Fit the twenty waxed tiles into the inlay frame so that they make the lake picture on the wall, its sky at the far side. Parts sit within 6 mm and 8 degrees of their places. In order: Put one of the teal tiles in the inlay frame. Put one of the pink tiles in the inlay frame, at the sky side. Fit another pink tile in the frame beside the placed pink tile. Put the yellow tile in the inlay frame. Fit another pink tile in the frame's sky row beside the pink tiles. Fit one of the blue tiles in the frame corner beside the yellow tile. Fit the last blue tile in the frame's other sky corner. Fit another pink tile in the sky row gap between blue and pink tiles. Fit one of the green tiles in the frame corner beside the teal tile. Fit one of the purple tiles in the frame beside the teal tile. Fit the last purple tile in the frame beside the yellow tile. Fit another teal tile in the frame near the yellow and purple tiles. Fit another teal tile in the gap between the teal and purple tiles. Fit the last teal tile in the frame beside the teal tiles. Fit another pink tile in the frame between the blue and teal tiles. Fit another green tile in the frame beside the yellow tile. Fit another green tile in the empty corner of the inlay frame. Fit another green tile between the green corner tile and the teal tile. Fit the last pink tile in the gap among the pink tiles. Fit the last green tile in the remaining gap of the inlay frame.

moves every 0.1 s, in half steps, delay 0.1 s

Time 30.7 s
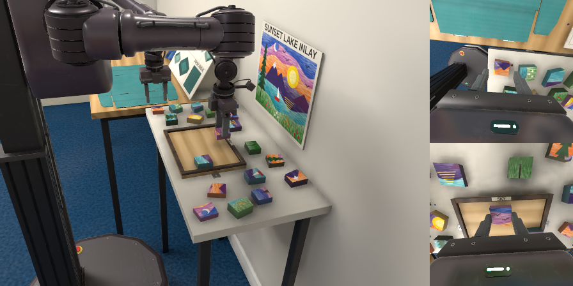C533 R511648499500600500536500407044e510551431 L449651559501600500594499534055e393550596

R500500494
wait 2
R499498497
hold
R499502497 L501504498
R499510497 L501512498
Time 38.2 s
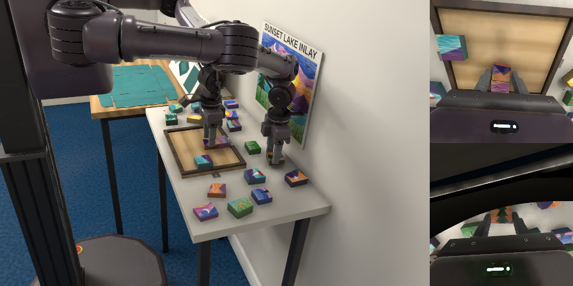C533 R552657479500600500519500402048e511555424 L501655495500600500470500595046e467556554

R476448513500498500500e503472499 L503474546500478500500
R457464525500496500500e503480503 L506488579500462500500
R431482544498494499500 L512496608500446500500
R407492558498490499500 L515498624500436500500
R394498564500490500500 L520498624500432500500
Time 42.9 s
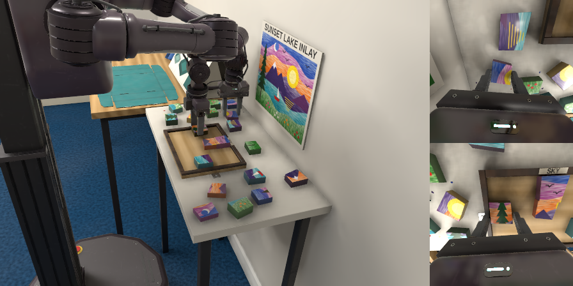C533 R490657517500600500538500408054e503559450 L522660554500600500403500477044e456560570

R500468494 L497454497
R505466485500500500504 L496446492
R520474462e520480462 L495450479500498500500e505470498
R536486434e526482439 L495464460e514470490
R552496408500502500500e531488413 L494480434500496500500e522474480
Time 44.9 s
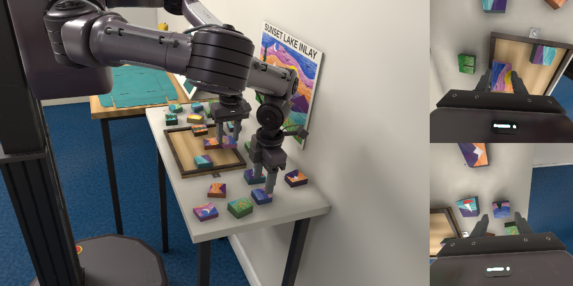C533 R539651435500600501534501406058e503547380 L516649487500600500407500463044e472552540

hold
hold
hold
hold
R495498502 L496498505
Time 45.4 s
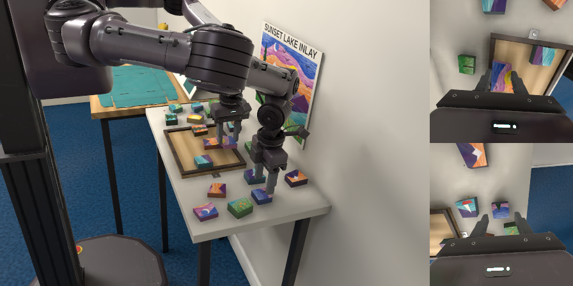C533 R539651435500600500534500406058e503547380 L516649486500600500407500463044e472552539

R494498504 L497498508
R496498505
hold
hold
R498506499 L496506499
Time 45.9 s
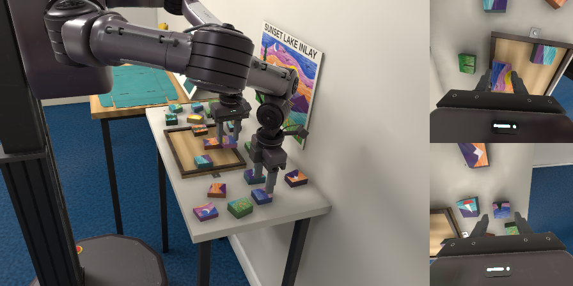C533 R539651435500600500534500406058e503547380 L516649487500600500407500463044e472552540

R498516499 L494516500500502500500
R497526501 L496526501
R497530501 L496530501
R497528501 L496526501
R497520501500498500460 L497518501500500500515
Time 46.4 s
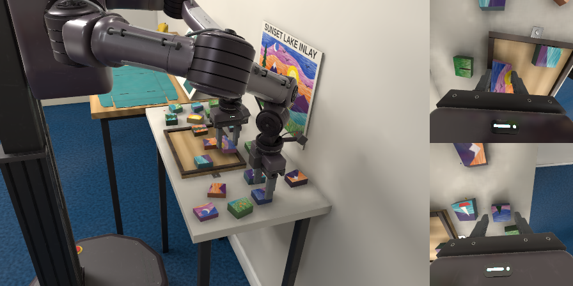C533 R539656435500600500534500406058e504550381 L516655487500600500407500464044e472555539

R496510501500498500460 L497510501500500500507
R497504501501500498460
L497500501
hold
R497498501500500500460
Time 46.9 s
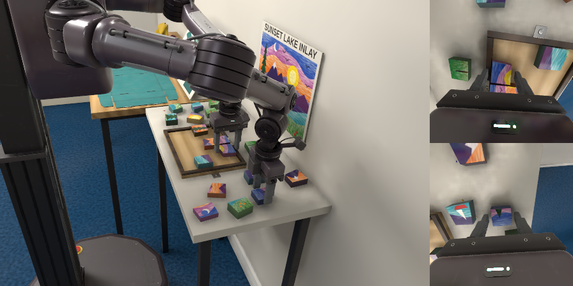C533 R539660435500600500535500406050e504551382 L516658487500600500407500463052e472557538

R497498501500500500490
R497498501500500500490
R497498501500500500490
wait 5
R497484501 L497488501
R497470501 L497476501
R497452501 L497466503
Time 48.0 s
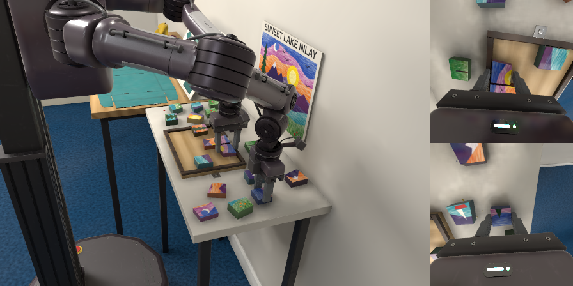C533 R539659435500600501535501406043e504551382 L516657487500600500407500463051e472556538

R495444502498496499500e498472499 L495464509500496500509
R490450516498484499500 L497474527500486500500
R486464533500468500500 L498486546498478499500
R475480559499442502500 L502494573500466500500e483496547
R467492582499420502500 L502498590500456500500e478498556
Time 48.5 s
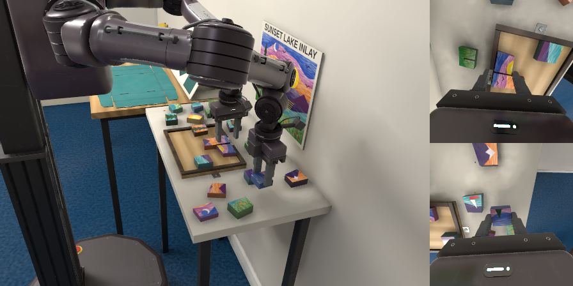C533 R537647438500600500546500411043e503545381 L516650492500600500411500455058e471553545

R463498593498408499500 L501500598500452500500e475500557
R459498598501402498500 L500500600500450500500
R457498597501400498500 L501498598500450500500
R457498597500398500500e516486593 L501498598500450500500
R459498598500398500500e509480599 L500498600500450500500
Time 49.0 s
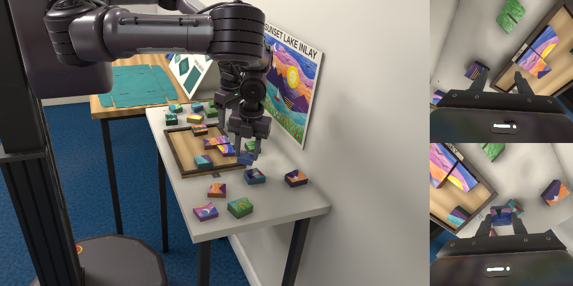C533 R528646463500600500598500479043e510542400 L517650519500600500440500420060e463553561

R459498598500400500500e503484599 L502500601500450500500
R458498600500400500500e495488602 L502498601500450500500
R459498598502400501500e487486603 L501498598500450500500
R459498596502398501500e480492605 L501498598501450498500
R459498596501398498500e472492603 L503498599503450499500
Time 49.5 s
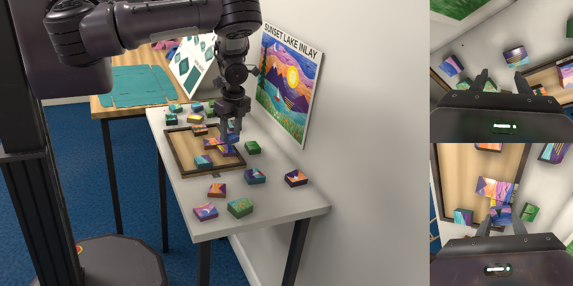C533 R517646491500600500573501569043e510537428 L518650546500600499484499401060e454554573

R458502595501400498500e464496602 L503500599502452501500
R461504592502404501500 L501502592500454500500
R467504582502416501500e465520575 L502500579500458500500
R473506563501432498500e475532553 L501500562500468500500
R483506536503456499500e484528533 L501500534500480500500
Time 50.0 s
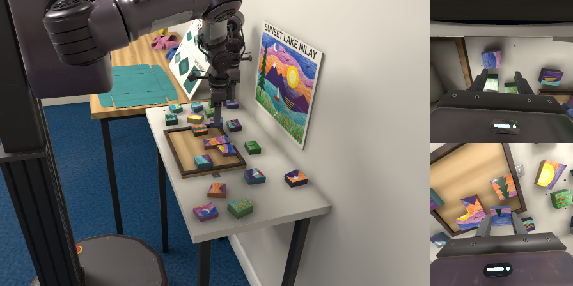C533 R506647517500600500490500599043e500537453 L519650573500600500529500404060e450555577

R490502516502478501500e492520516 L499500515503490499500
Re498512506
R497500497500498500500
L498498499500500500500
R498498499 L496498499
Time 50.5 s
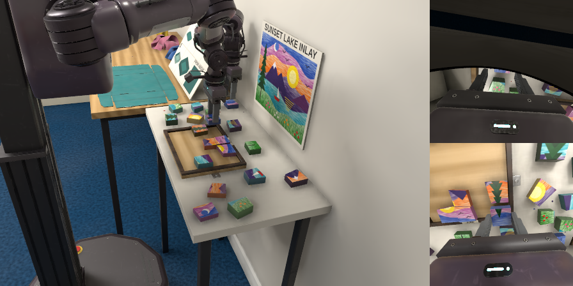C533 R504648522500600500469500595043e499540457 L520651578500600500538500407060e449556577

L497498497
hold
R499498496 L498496495
R501498492 L498496493
hold
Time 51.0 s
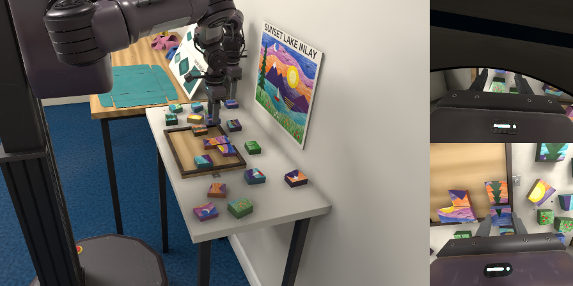C533 R504648523500600500468500595043e499540457 L520651578500600500538500407060e449556577

L498498495
hold
hold
R496506499 L499506497
R496514499e501522503 L499516496
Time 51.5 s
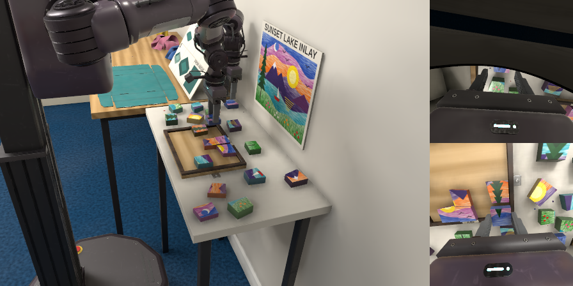C533 R504648522500600500468500595043e499540457 L520651578500600500538500407060e449556577

R499524497e504538501 L498526495500502500500
R501530496 L499532497
R499528497 L499528497
R497518497501498498515e501524504 L497520497500500500460
R497510497500498500507 L499508497500500500460
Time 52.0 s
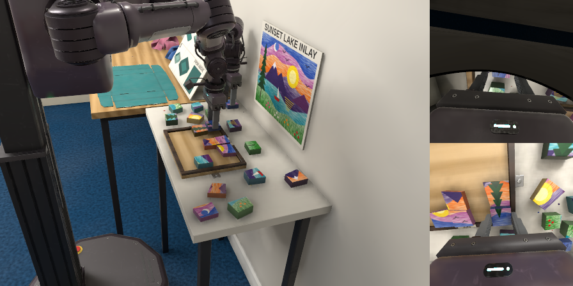C533 R504655522500600500468500595043e499547458 L520658577500600500537500407060e451560575

R499504496500500500500 L497502497500500500460
L497500497500500500460
L497500497500500500490
L497500497502500501490
L497500497502500501490
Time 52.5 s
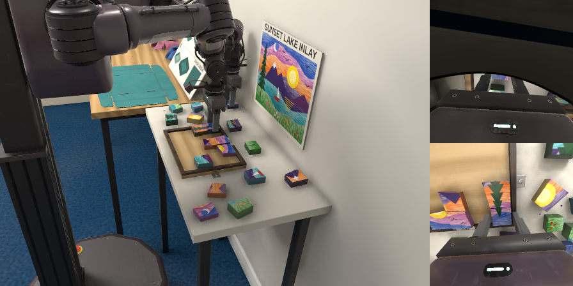C533 R504657522500600500468500595050e499549457 L520659577500600499537499407045e452561574

hold
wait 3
R499490497 L497486497
R499480497 L497472497
R498470493500504500500 L497452497
R497466484500510500507 L496442492500502500500
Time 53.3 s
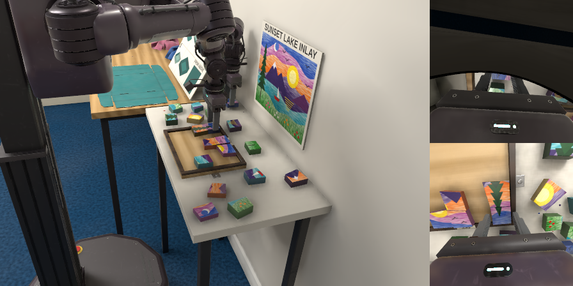C533 R504655522500600500468500595050e499548457 L520657577500600500537500407045e451559575

R497476461500530500500 L497448473500512500500e504470501
R496488433500554500500 L497464450500524500500e506468496
R499496402502578501500 L498480416500538500500e515478488
R498498380500594500500 L498492391500550500500e524484479
R495500371500602500500 L497498378500558500500
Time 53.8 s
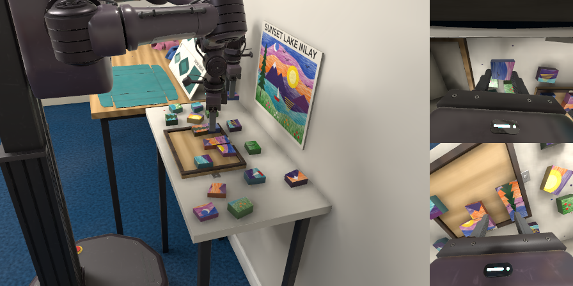C533 R504650509500600500507500600057e507546442 L520646567500600500520500402045e450551576

R492500372500606500500e522514378 L496498373500562500500
R494500373499608502500 L496498373500562500500
R494500373499606502500 L498498374500562500500
R494500373499606502500 L498498374498562499500
R494500373498606499500e472504375 L496498373500562500500
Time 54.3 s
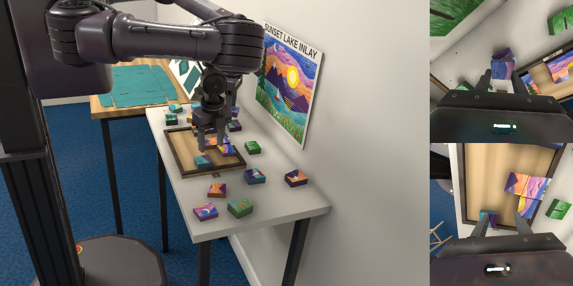C533 R503650473500600501588500548057e511551406 L520646533500600500463500407045e459549566

R494500373498606499500 L496498373500562500500
R496498375500604500500 L496500375500562500500e541492415
R494500375499604502500 L496502375498562499500
R493502377499604502500 L499502379498560499500
R494504392500592500500 L496506392500554500500
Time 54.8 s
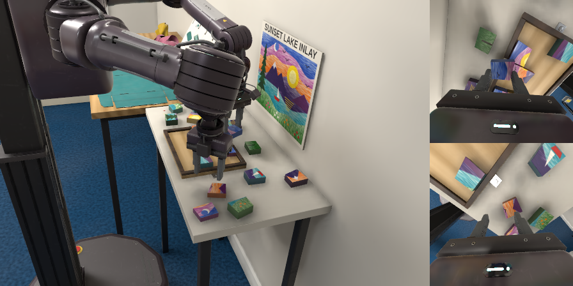C533 R502650438500600501587500451057e497552370 L519646498500600500417500444045e470548546

R495502411498574499500 L495508411501544498500
R497500444497548501500 L497506444498528499500
R498500476499524502500 L499504474498514499500
R499500496500510500500
hold
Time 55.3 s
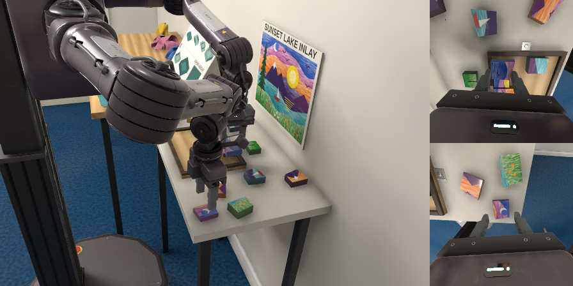C533 R501651418500600501545501411057e480553354 L519648477500600500403500477045e474549529

R498498499 L497498501500500500500
hold
hold
hold
R497498503 L497498503
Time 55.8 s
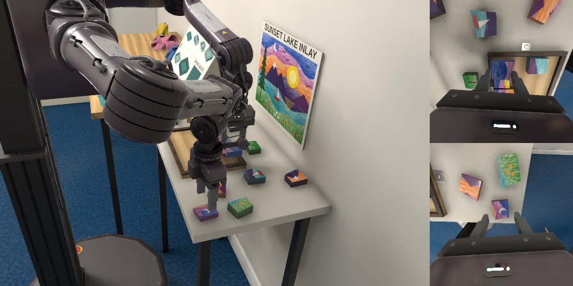C533 R501651417500600501544501410057e479553353 L519648477500600500403500477045e474549529

R498500506 L496498505
L496498505
R497498503
hold
hold
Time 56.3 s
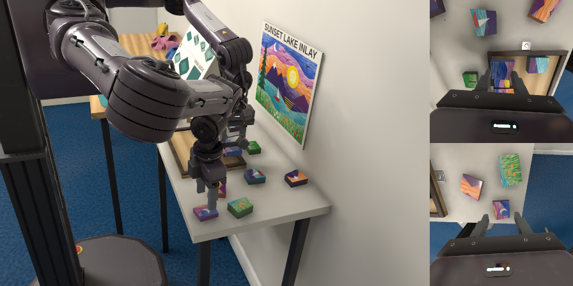C533 R501651418500600500544500410057e480553354 L519648477500600500403500477045e474549529

R498508499 L497506501
R498518499498498499500 L497516503
R497530501 L497524503500502500500
R497536501 L497528501
R498532499e513502507 L496526501
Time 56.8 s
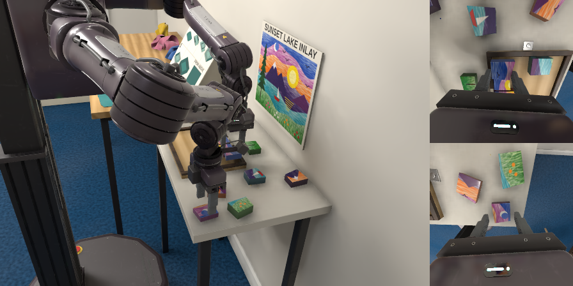C533 R501656418500600500545500410057e481554355 L519653478500600500403500478045e474551529

R497522501500500500460 L496518501501500498514
R497510501501500498460 L496510501501500498508
R497504501501500498460
R497500501 L497500501
hold
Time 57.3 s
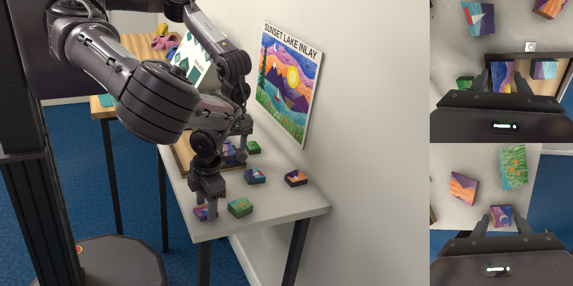C533 R501661418500600500545500410053e483554356 L519656478500600500402500478059e474554527

R497498501500500500460
R497498501500500500490
R497498501500500500490
R497498501500500500490
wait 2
R498486499 L497490501
R498470499 L497478503e500484500
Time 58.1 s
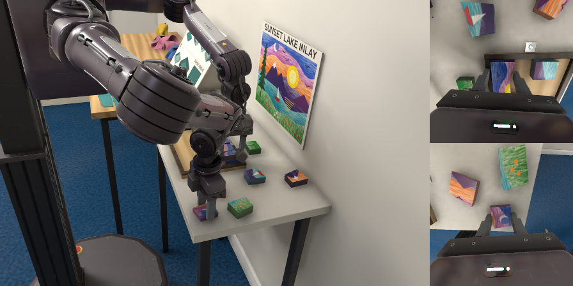C533 R501660418500600500545500410042e483555356 L519656478500600500402500478053e474554527

R497454503 L496470505e501480503
R495444507500498500500 L494468511499498502506e499482508
R498450523500490500500 L490476528e498486525
R501464545499480502500 L488488551500498500500e491490543
R505482576497468501500 L485496573e489492562
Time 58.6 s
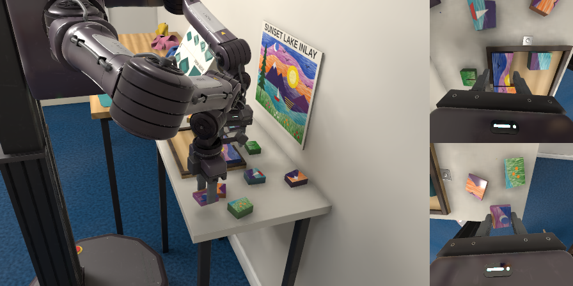C533 R501648421500600501549500413042e481552355 L518650482500600500403500477053e474549532

R507494600498456499500 L481500589500496500500e484490575
R507498613500450500500 L478498596498494499500e475488576
R506498615500448500500 L476498598500496500500e472490573
R506496615501448498500 L475498593500496500500e469488570
R503498616503448499500 L475498593500496500500
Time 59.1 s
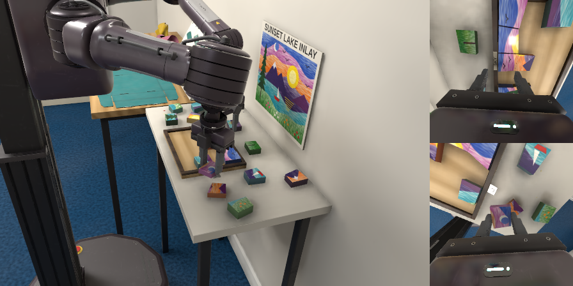C533 R504647450500600499582500442042e502552379 L513650507500600500404500473059e468546552

R505500617502448501500 L477500596500496500500
R507498617500448500500 L478498596500496500500
R507498617501448498500e517492619 L478498596500496500500
R505498617503448499500 L477500596500496500500e457494548
R506500615500448500500 L477500596502496501500e460488541
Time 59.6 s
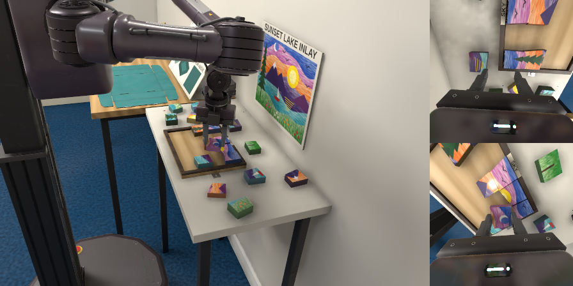C533 R506647482500600500599500489042e512551411 L507650533501600500405500470059e456544570

R505502612500450500500 L478500592502496501500
R505506599501456498500 L480502580500496500500
R505506582503462499500 L485502567500496500500
R503506552503474499500 L489502543
R503504522503488499500 L493500519
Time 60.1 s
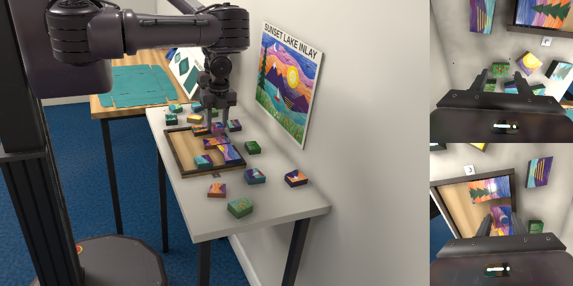C533 R507649509500600500595500530042e508551440 L503651556500600500406500466059e445542581

R501500504 L497498503
hold
R499498497500500500500
hold
hold
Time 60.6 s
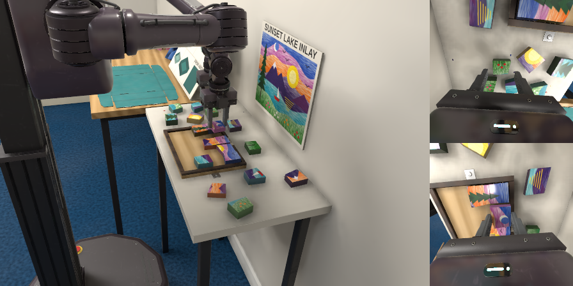C533 R508649511500600500594500533042e507551443 L502651557500600500406500466059e443542582

hold
R500500494 L499498496
L500498494
R498498495
hold
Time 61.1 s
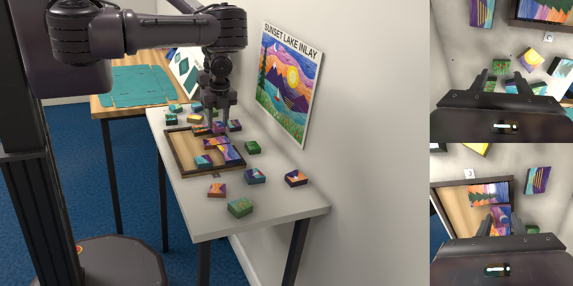C533 R508650511500600500594500533042e507551442 L502651556500600500406500466059e443542582

R499498497
hold
R499502497 L499502497
R498510495500498500500 L499508497
R498520495 L499518497
R499528497 L499528497
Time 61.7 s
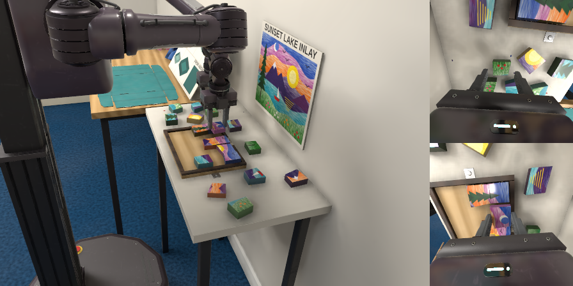C533 R508651510500600500594500534042e507552442 L502652556500600500406500466059e444543582

R499528497 L499530497
R499522497 L499524497
R499514497500500500515 L499512497500500500460
R497506497500500500507 L497506497500500500460
R497502497 L499502497500500500460
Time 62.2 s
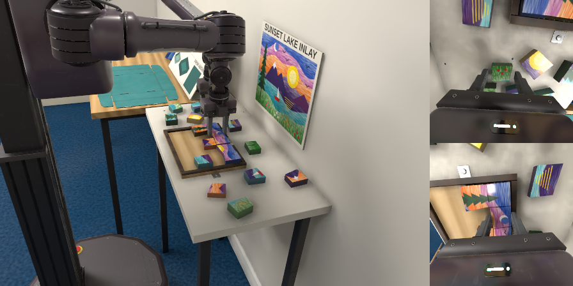C533 R508657510500600500594500534042e506556444 L502659556500600500406500466059e446547581

L499498497500500500460
L499498497500500500490
L499498497500500500490
L499498497501500498490
hold
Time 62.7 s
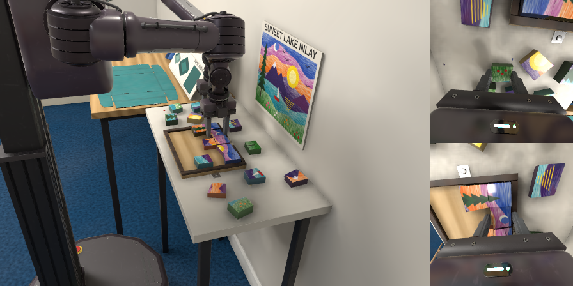C533 R508658510500600500594500534049e506556444 L502659556500600500406500466043e446547580

L498498499500500500500
hold
L499498497
hold
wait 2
R499488497 L499484497
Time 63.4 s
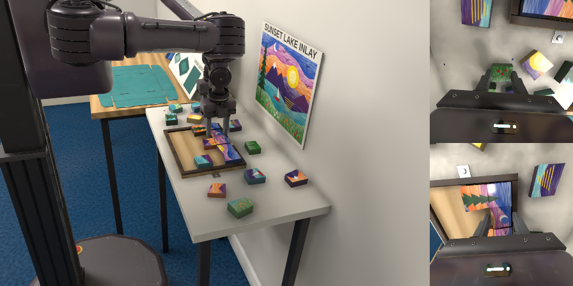C533 R508658510500600500594500534049e506556444 L502659556500600500406500466043e445547581

R499476497 L499470497e501482498
R502466494500502500500 L499452497e498472499
R505462491502504501510 L496444492500502500500
R518472479502514501500 L494450476500512500500
R533488461502526501500 L491464454502522501500
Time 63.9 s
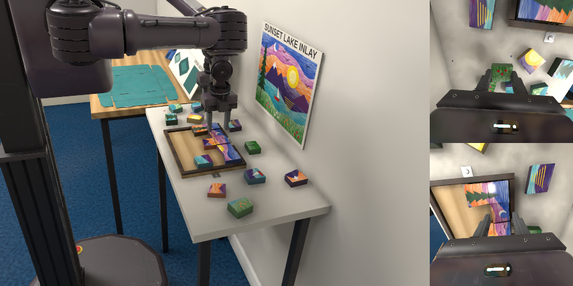C533 R508651510500600500594500533049e507552441 L502650556501600500406500467043e443541582

R549494445506536500500 L489480424502536501500
R561498437506544500500 L484494401500550500500
R565500430506548500500e512502430 L481498387500556500500e544490459
R565500430506548500500e508502431 L480498384500558500500
R565498432509548499500e505504432 L480498384500560500500
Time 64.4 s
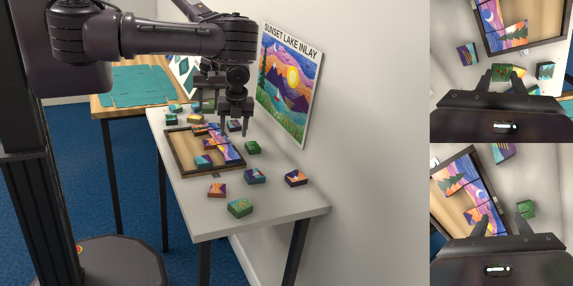C533 R523650495500600505600500498059e511553424 L499646535500600500400500504043e450537576

R565498432507548498500 L478500384500560500500
R565498430507550498500 L478500382500558500500
R567498432508550496500 L478498384500558500500
R567498432506548496500 L480498384500558500500
R565498432503548497500 L479500386500560500500e540498410
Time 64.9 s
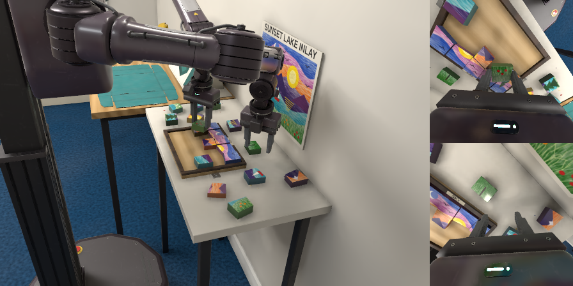C533 R541650477506599511588500452059e511554405 L494645503500600500418500557043e464536558

R565500432503548497500 L479502386498560499500e534498404
R563500435503548497500 L480504389498558499500
R556500444501542498500e498500493 L482504400500550500500
R544502454499534497500 L485506418500542500500
R529500472499522497500 L489506447498528499500
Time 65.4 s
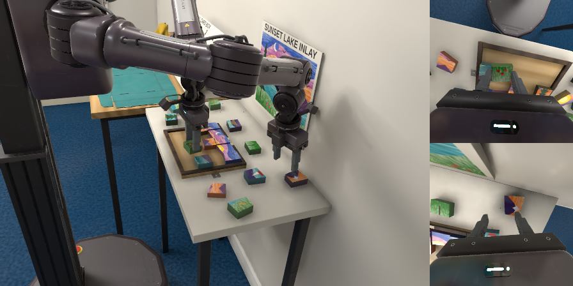C533 R559650458512599509559501419059e509555396 L489647472500600501460499592043e473536532

R511500487500512500500 L492504476498514499500
R503498497 L496500492
hold
L497498501500500500500
R496498501
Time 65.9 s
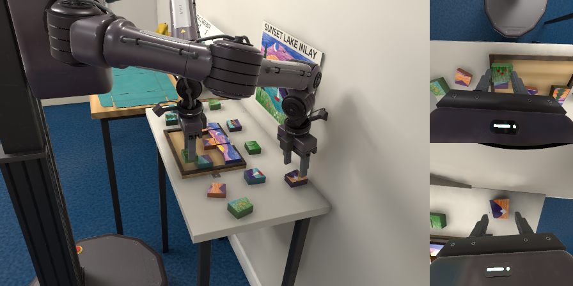C533 R564651454513599508549500413059e509556396 L487648464500600500473500596043e473537525

hold
hold
R497498503
R496498505 L498500506
R494498504
hold
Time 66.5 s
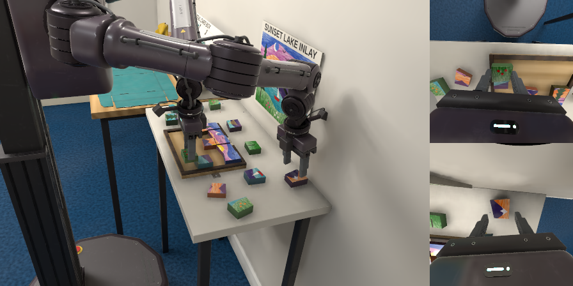C533 R564651454513599508549500413059e509556396 L487648464500600500473500596043e473537525

hold
hold
R498504499 L497506501
R497514501 L497514501500502500500
R497524501 L497524501
R499528502 L497530501
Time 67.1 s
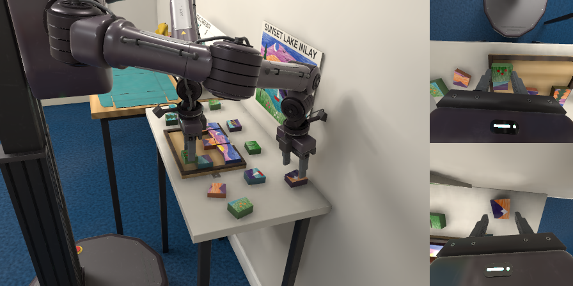C533 R563652455513599508549500413059e509557396 L487650465500600500474500597043e474538525

R499524502 L497526501
R496518501500500500460 L497518501500500500514e502522501
R496508499500500500460 L497510501500500500507
R498502499500500500460 L497504501
L497500501
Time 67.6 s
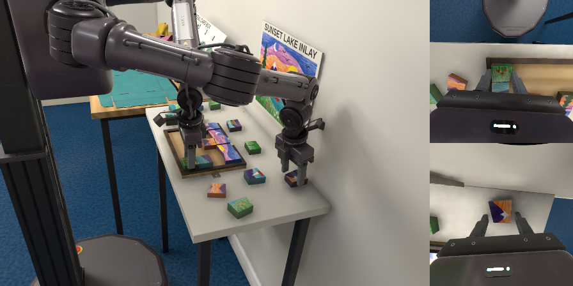C533 R563659455513599508549500413059e509560398 L487656465500600500474500597045e474544524

hold
R496498501499500497460
R496498501498500499490
R497498501500500500490
R497498501500500500490
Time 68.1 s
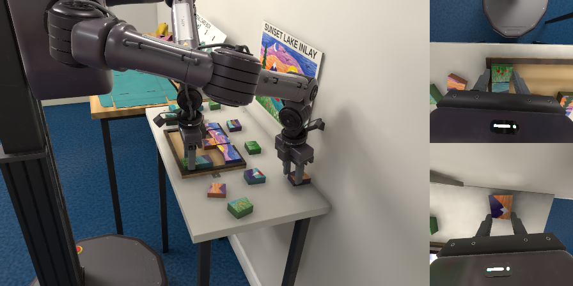C533 R563659455514599507549500413041e509560398 L487656465500600500474500597050e474544524

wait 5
R497498501500500500515
R497498501500500500507
hold
hold
hold
hold
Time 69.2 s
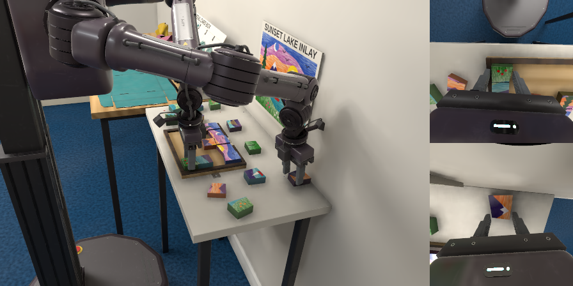C533 R563659455513599507549500413048e509560398 L487656465500600500474500597050e474544524

R497492501 L497494501
R497480501 L497486501
R497470501 L499476504
R498462499e501480498 L500470506500504500500
R497466501500502500511e503480503 L509474522500516500509
